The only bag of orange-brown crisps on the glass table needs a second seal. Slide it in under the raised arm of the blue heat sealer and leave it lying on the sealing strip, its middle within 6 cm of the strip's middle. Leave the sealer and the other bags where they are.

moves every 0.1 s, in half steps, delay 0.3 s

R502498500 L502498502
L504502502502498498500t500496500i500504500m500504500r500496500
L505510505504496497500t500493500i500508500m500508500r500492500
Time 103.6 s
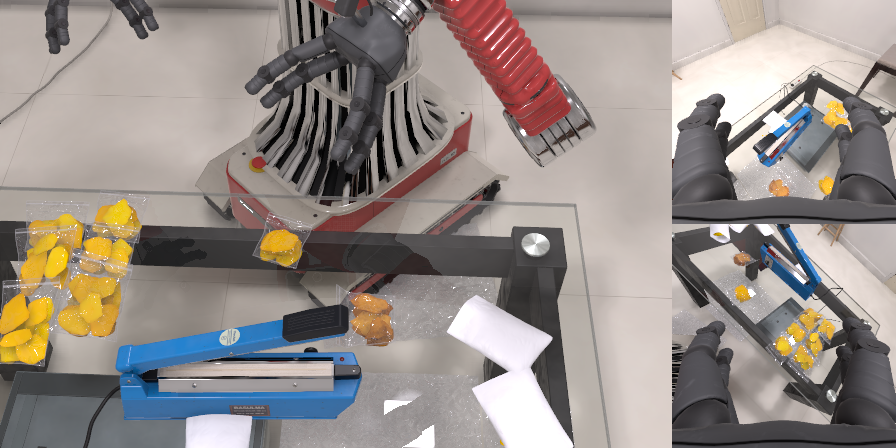C551 R409725524531562428427467441126t518426647i518574647m482574647r482426647e373745623 L487686436435548441435505576126t518574647i518426647m482426647r482574647e569727476

R500496502 L507526509509492495500t500490500i500510500m500510500r500490500
L512544514515488492500t500495501i500508502m500508502r500492502
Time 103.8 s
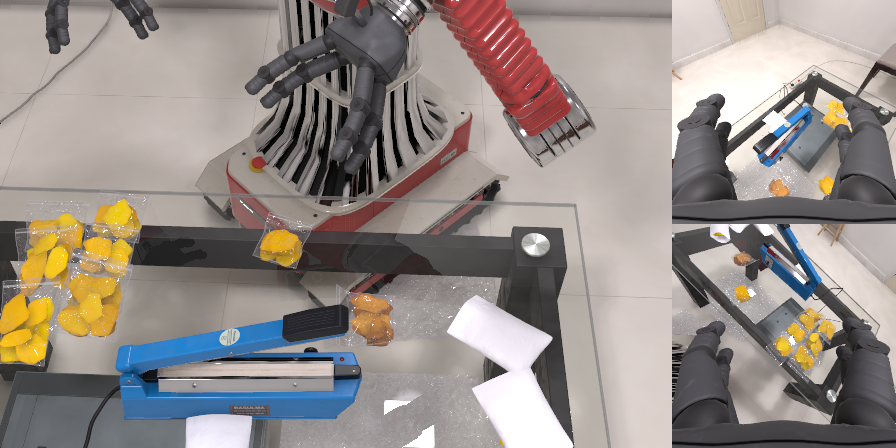C551 R409725524531562428427467441126t518426647i518574647m482574647r482426647e373745623 L488686436435548441435505576126t518574647i518426647m482426647r482574647e569727476

L516558514520484486500t500482503i500527504m500527504r500473504
L516562514524482485500t500502499i500501499m500501499r500499499
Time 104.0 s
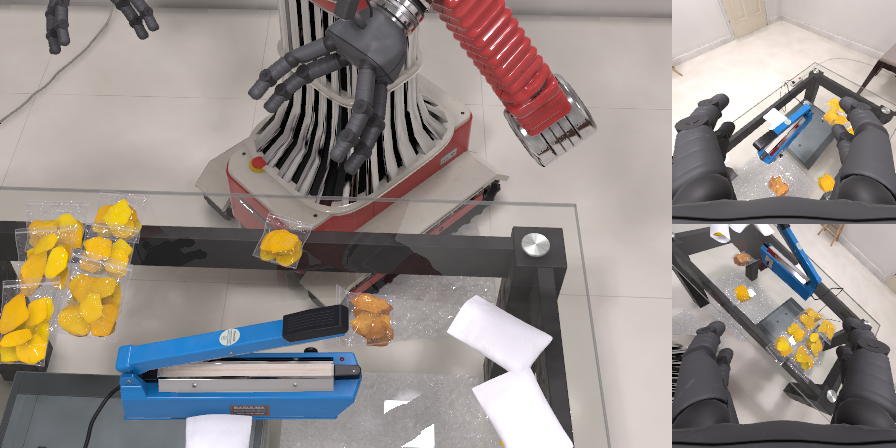C551 R409725524531562428427467441126t518426647i518574647m482574647r482426647e373745623 L488688436437551441433504575120t518568647i518432647m482432647r482568647e569727476

L516570514524480485500t500502499e525490513
L520584515522480487500t500495500i500508499m500508499r500492499e541496529
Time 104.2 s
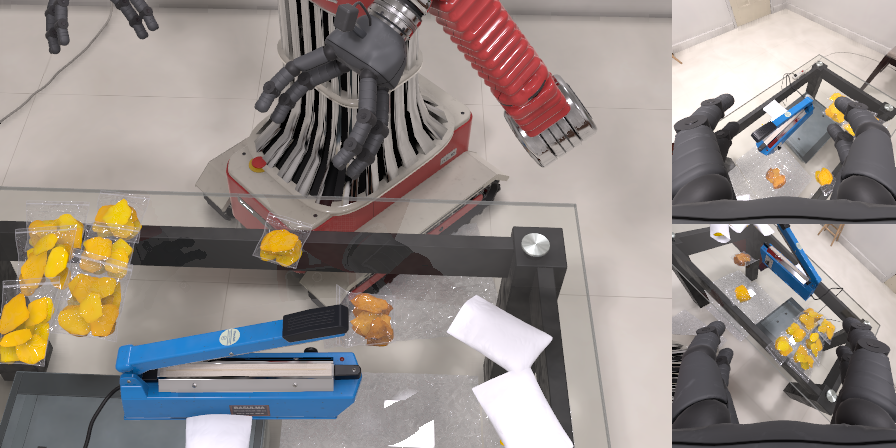C551 R409725524531562428427467441126t518426647i518574647m482574647r482426647e373745623 L490694438442556441430502571111t518564647i518437648m482437648r482563648e570728477

L523594511522480489500t500501499i500494498m500494498r500506498e538508535
L522596505522478489500i500494499m500494499r500506499e523518529
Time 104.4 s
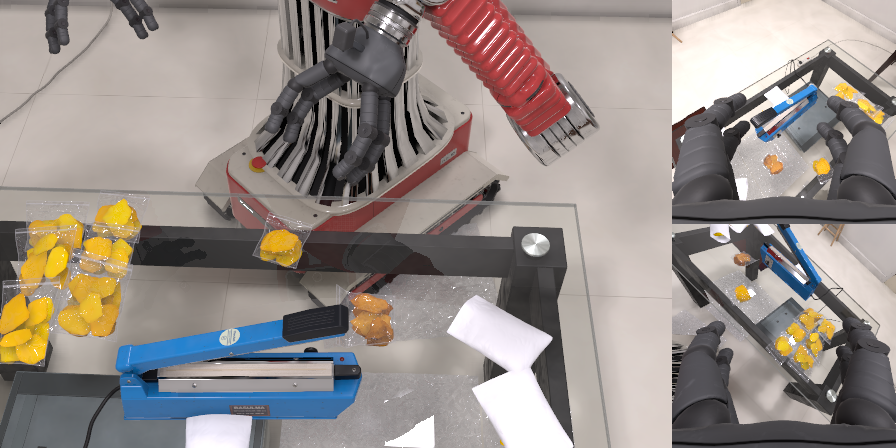C551 R409725524531562428427467441126t518426647i518574647m482574647r482426647e372745623 L491701439449564443425500567098t518560648i518446649m482446649r482554649e571728478

L520600502522476489500e525512527
L520602504519476490500e525514529
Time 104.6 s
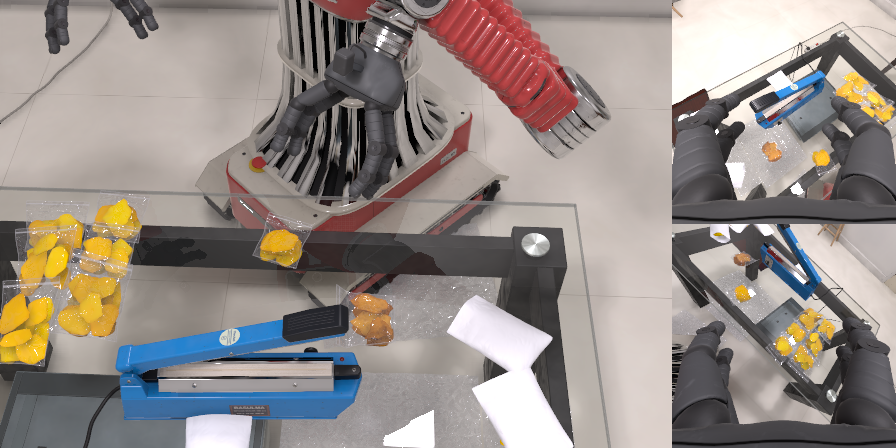C551 R409725524531562428427467441126t518426647i518574647m482574647r482426647e372745623 L494711441456571444421499561095t518558648i518447648m482447648r482553648e575728480

L521602507517476492500
L519600510515478494500
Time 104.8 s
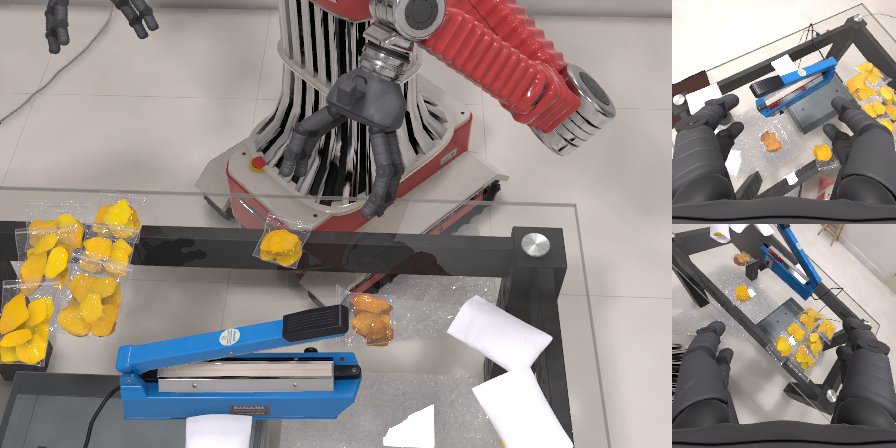C551 R409725524531562428427467441126t518426647i518574647m482574647r482426647e373745623 L496722441464577447416498554106t518562647i518439647m482439647r482561647e578730484

L520600519513478494500
L521600527511480495500
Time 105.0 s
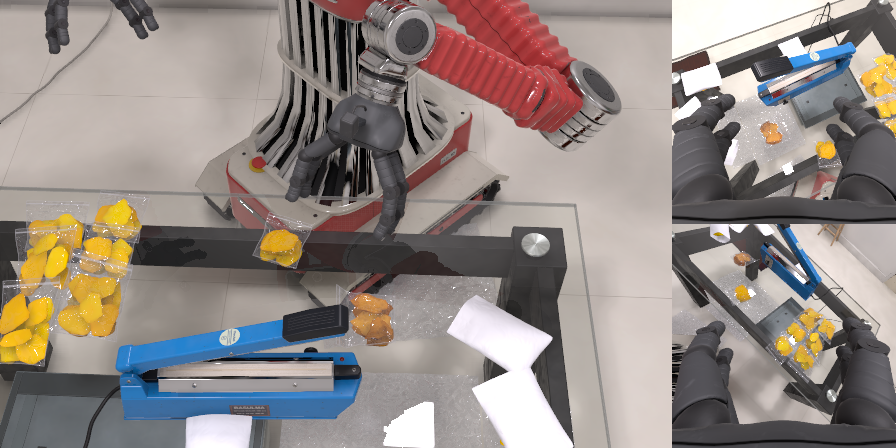C551 R409725524531562428427467441126t518426647i518574647m482574647r482426647e372745623 L498733441471581449411497546110t518563646i518437647m482437647r482563647e580731487

L522598535509478495500
L523596541507476495500
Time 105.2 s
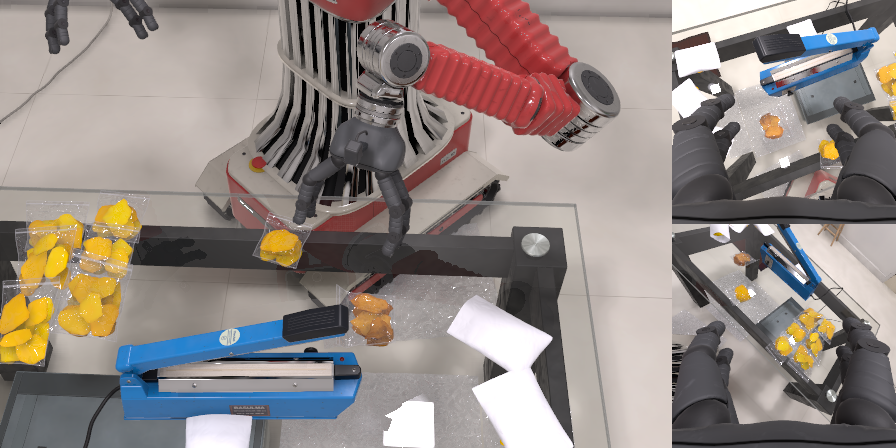C551 R409725524531562428427467441126t518426647i518574647m482574647r482426647e372745623 L500744442477584452408497539110t518563646i518437647m482437647r482563647e581734490

L521588543504476497500
L519580543504480497500e519512541
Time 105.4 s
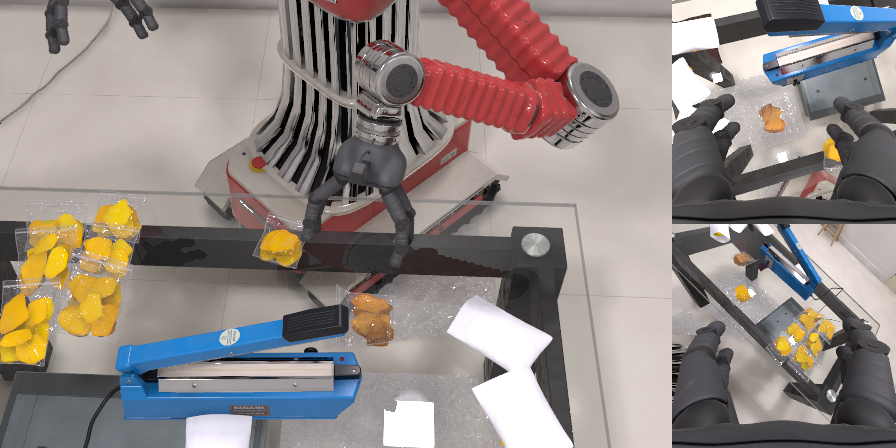C551 R409725524531562428427467441126t518426647i518574647m482574647r482426647e372745623 L503754445482586453405497532110t518563646i518437647m482437647r482563647e583738495

L516560534504486497500e519494525
L511540524502490498500e512494516
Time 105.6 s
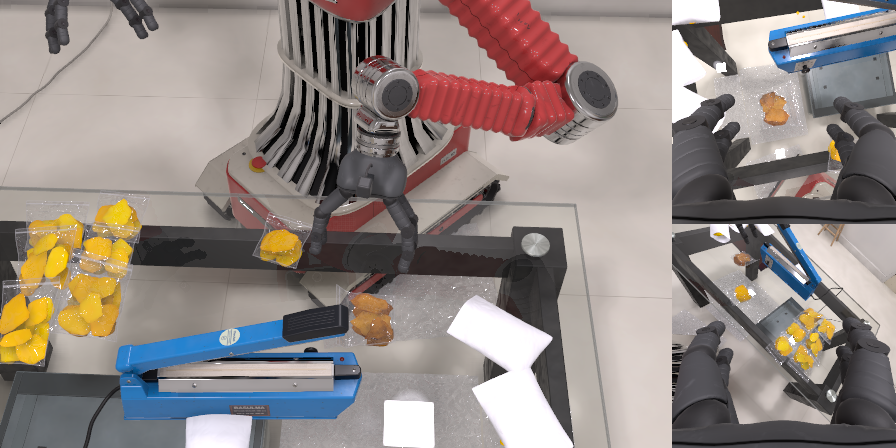C551 R409725524531562428427467441126t518426647i518574647m482574647r482426647e372745623 L505765450488588454403499523110t518563646i518437647m482437647r482563647e584742500

L507520511502494500500
hold
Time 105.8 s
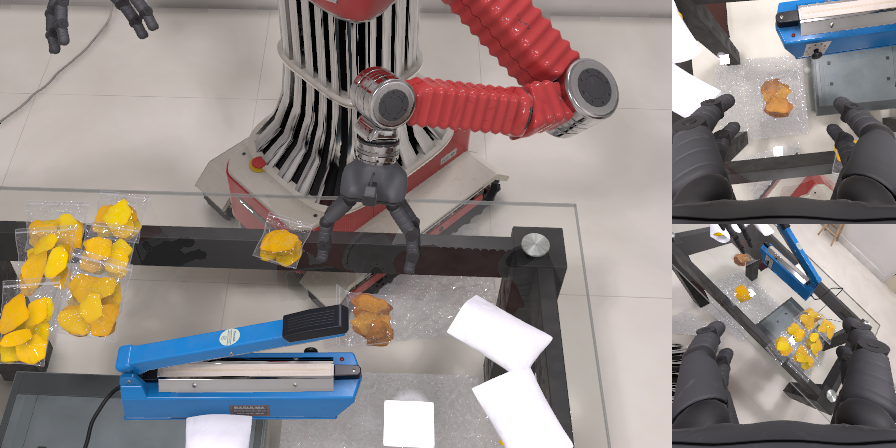C551 R409725524531562428427467440126t518426647i518574647m482574647r482426647e372745623 L507773454492589454401500517110t518563646i518437647m482437647r482563647e586744505

hold
L500496502
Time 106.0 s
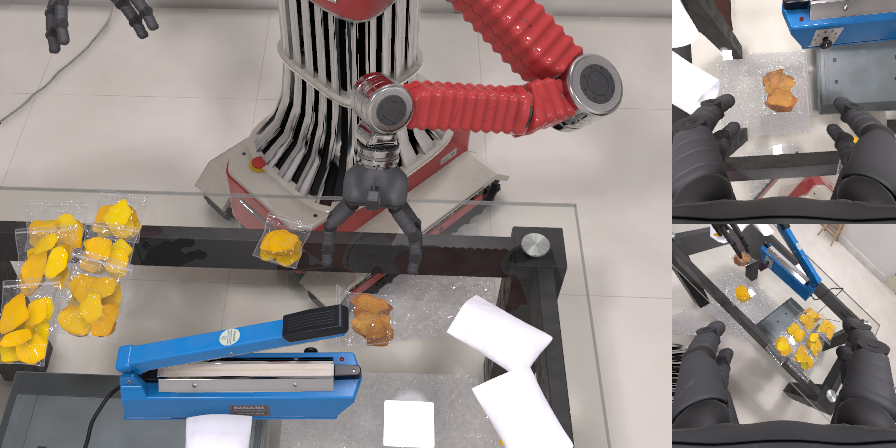C551 R409725524531562428427467441126t518426647i518574647m482574647r482426647e372745623 L508777456494589455401500514110t518563646i518437647m482437647r482563647e588743507

hold
L500500500
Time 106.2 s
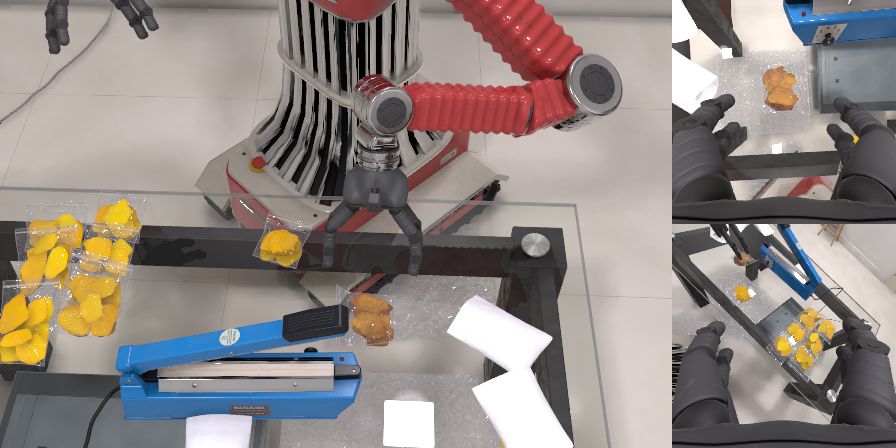C551 R409725524531562428427467441126t518426647i518574647m482574647r482426647e372745623 L508777456494589455401500513110t518563646i518437647m482437647r482563647e588744507

L501508494502502498500
L500520486506504499500
L499538478510506499500
